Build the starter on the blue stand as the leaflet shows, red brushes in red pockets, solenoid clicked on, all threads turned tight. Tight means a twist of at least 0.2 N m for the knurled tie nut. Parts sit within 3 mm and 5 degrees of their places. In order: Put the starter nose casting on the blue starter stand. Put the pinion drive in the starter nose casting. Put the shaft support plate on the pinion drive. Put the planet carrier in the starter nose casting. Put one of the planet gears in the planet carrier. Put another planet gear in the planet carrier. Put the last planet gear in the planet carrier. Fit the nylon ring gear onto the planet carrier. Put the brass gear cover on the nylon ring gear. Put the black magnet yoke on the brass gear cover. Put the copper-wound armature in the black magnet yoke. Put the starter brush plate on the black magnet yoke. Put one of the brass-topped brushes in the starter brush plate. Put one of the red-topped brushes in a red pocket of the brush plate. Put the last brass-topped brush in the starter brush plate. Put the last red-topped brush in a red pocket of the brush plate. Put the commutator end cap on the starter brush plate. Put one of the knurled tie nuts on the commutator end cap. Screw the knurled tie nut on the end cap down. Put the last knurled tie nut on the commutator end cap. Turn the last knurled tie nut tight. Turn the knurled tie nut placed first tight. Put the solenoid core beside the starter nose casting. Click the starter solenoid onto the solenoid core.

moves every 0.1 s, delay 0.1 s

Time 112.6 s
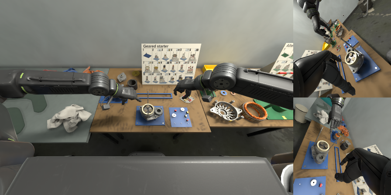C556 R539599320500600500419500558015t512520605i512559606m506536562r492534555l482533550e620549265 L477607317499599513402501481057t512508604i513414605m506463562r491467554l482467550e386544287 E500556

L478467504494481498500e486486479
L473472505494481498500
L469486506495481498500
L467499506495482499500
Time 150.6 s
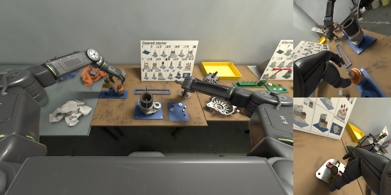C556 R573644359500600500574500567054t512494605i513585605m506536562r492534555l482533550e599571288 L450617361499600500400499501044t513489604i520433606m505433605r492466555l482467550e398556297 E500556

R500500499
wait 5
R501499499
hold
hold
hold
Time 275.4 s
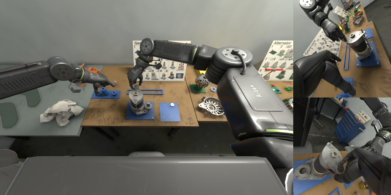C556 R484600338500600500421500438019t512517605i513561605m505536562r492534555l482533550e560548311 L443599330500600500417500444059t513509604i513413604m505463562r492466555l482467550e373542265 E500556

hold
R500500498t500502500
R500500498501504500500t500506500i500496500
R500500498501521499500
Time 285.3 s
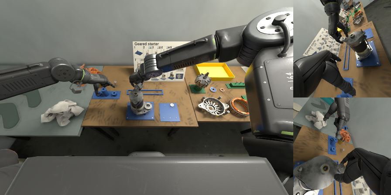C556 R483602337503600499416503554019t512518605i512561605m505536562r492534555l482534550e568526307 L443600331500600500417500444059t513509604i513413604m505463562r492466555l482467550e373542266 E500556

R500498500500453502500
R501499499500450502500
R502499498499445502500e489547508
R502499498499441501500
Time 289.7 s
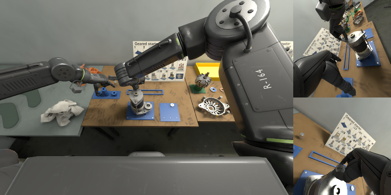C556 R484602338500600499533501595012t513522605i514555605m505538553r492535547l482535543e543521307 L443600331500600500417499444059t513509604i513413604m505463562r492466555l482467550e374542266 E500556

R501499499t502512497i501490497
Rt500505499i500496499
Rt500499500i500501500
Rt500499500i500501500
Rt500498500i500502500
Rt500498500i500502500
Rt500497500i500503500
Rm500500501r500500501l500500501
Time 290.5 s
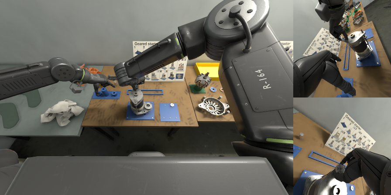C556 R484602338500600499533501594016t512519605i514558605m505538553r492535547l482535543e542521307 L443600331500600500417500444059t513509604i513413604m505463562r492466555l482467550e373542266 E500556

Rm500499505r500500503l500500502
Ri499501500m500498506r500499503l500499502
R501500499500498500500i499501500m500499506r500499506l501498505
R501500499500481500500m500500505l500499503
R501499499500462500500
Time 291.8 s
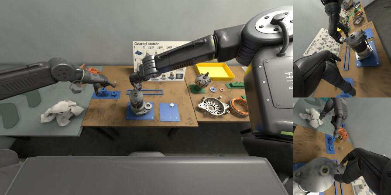C556 R483603337503600499420503560019t513517605i513561605m505536562r492534556l482533550e567525307 L443600331500600500417500444059t513509604i513413604m505463562r492466555l482467550e373542266 E500556

R500498500500453502500
R501499500499450502500
R501499498499445501500e488548508
R501499498499441501500
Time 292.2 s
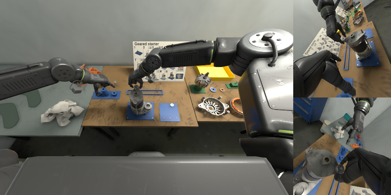C556 R483602338502600500400502507018t513518605i513561605m505536562r492534556l482533550e571538308 L443600331500600500417499444059t513509604i513413604m505463562r492466555l482467550e373542266 E500556

R500499497500441501500
R500499497499456502500e466516506
R500499498500476501500
hold
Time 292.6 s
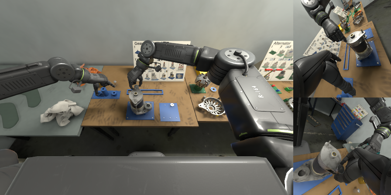C556 R483602337500600500418500443018t513518605i513561605m505536562r492534556l482533550e561549311 L443599330500600500417500444059t513509604i513413604m505463562r492466555l482467550e373542265 E500556

hold
hold
R501499499500500500500t500502500i500499500
Rt500506500i500495500
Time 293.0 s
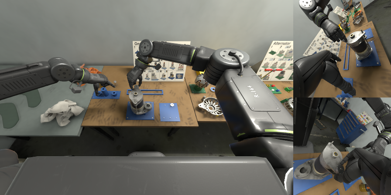C556 R483602337500600500422500437018t513518605i513561605m505536562r492534556l482533550e559549311 L443600330500600500417499444059t513509604i513413604m505463562r492466555l482467550e373542266 E500556

R501500499
Rt500501500i500495500
Rt500504499i500498500
Rt500508498i501494498m500500499r500500498l500500499
Rt501514496i502489496m500500497l500500498
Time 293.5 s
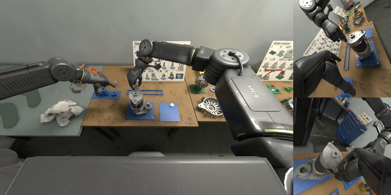C556 R483602338500600500422500437013t513521605i513556605m505536562r492534555l482533550e559549311 L443600330500600500417500444059t513509604i513413604m505463562r492466555l482467550e373542266 E500556

Rt501515496i502488496r500500497l501500498
R501499498500501500500m500500497l501500498
R501499498500517500500m500500497r499500498l501500498
R501499499500536500500i501489497r499500498l500500498
R501499499500552500500m500500497r500500498l500500498e535479493
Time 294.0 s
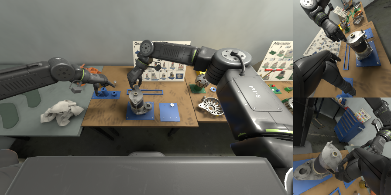C556 R483602337501600500416501446011t512522604i514555605m506536558r492534552l483533547e560548311 L443600330500600500417500444059t513509604i513413604m505463562r492466555l482467550e373542265 E500556

R501499499500558500500
R501499499500556501500t503514496m500500497r500500498l500500498
R500499499501551502500e499445492
R501499499501547501500e485441491
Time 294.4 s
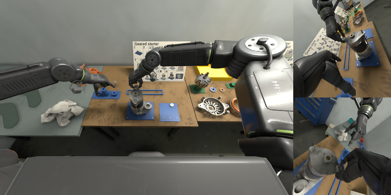C556 R483602338502600500401502511011t512522604i513556605m506536555r492534550l482533545e570539309 L443600331500600500417499444059t513509604i513413604m505463562r492466555l482467550e373542266 E500556

R501499498500545501500m500501499r500501498l500501499e485461494
R501499499499544501500e492490499
R501499499500546501500
R501499500501552501500
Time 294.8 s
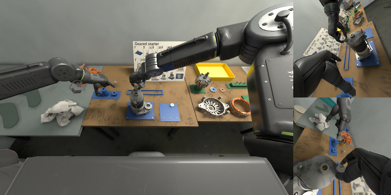C556 R483602338501600499421502561011t512523604i513556605m506537553r492535548l482534544e567524306 L443600331500600500417500444059t513509604i513413604m505463562r492466555l482467550e373542266 E500556

R501499500501557500500
R501499500501560500500e464505507
R501499500501561500500t503512497m500501499r500501499l500501499e453497504
R501499500501561500500e442483497
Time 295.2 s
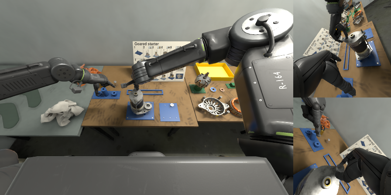C556 R483602338500600499477501597011t513523604i513556605m506537553r492535548l482534544e560527309 L443600331500600500417499444059t513509604i513413604m505463562r492466555l482467550e373542266 E500556

R502499499501552499500e447483494
R502498499500533499500
R502498499500515499500
R502499499
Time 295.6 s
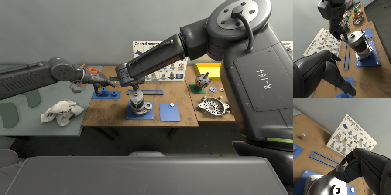C556 R484602338499600500531501595012t513522604i513556605m506538553r492536547l482535543e544522308 L443600331500600500417500444059t513509604i513413604m505463562r492466555l482467550e374542266 E500556

Rt502510498i500493498l500501500
Rt501509498i500494499
Rt500505499i500497499
Rt500501500i501499500l500499500
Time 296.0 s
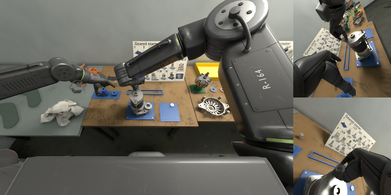C556 R484602338500600500533500594013t514522605i512556605m506538552r492536547l481535543e543522308 L443600331500600500417500444059t513509604i513413604m505463562r492466555l482467550e373542266 E500556

Rt500499500i501500500
Rt500498500i500501500
Rt500498500i500502500
Rt500498500i500503500
Ri500502500
Rt500498500m500499503r500499502l501499502
Ri500501500m500498506r500498505
Rm500498506r500500504l501499505
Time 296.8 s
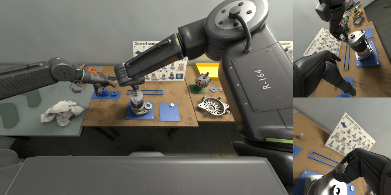C556 R484602338500600500533500594018t513518605i513559605m506538553r492536547l481534543e543522308 L443600331500600500417500444059t513509604i513413604m505463562r492466555l482467550e373542266 E500556

R501499499500491500500i500501500m500499506r500500502
R501499499500471500500m500500504r500500502e520496500
R500500499500453500500t499500500m500501503e539503502
R501500498500443500500l500500501e554520505
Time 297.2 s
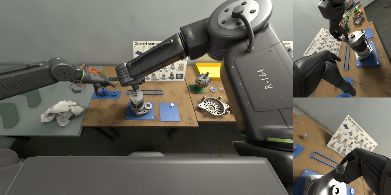C556 R484602338500600499521501598018t513517605i513560605m506536561r492535552l482533547e545521308 L443600331500600500417500444059t513509604i513413604m505463562r492466555l482467550e374542266 E500556

R501499498500441501500r500500502l500500501
R502499499500440501500l500500501
R501499499500442501500l500500502
R501499498500445501500r500500501
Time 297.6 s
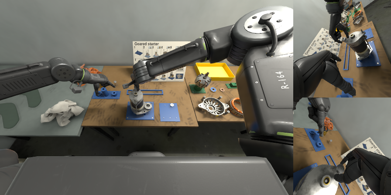C556 R483602338501600499453501588019t512517605i513561605m506537562r492534554l482533549e562526308 L443600331500600500417499444059t513509604i513413604m505463562r492466555l482467550e373542266 E500556

R501499499500449501500
R501498500500452502500r500499501e511514501
R500498501500454502500
R500498500500452502500
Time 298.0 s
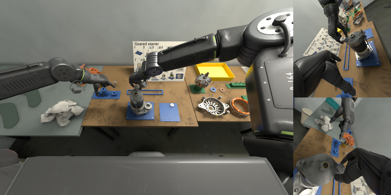C556 R483602338503600500409502542019t512517605i513561605m506537562r492534555l482533550e569527307 L443600331500600500417500444059t513509604i513413604m505463562r492466555l482467550e373542266 E500556

R501499499499447501500
R501500498499443501500e482547508
R501500497499440501500
R500499497499447502500
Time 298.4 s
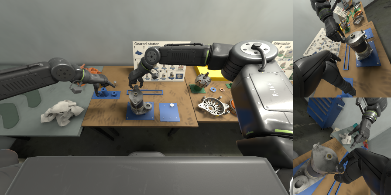C556 R483602338502600500402502481019t512517605i513561605m506537562r492533555l482533550e568544309 L443600331499600500417499444059t513509604i513413604m505463562r492466555l482467550e373542266 E500556

R500499497499466501500e472510504
hold
hold
R501499499501499500500
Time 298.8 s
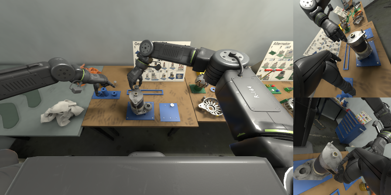C556 R483602337500600500422500438019t512517605i513561605m506537562r492533555l482533550e560549311 L443600330500600500417500444059t513509604i513413604m505463562r492466555l482467550e373542266 E500556

hold
hold
Rt500505500i499496500
R501499500500503500500t500506500
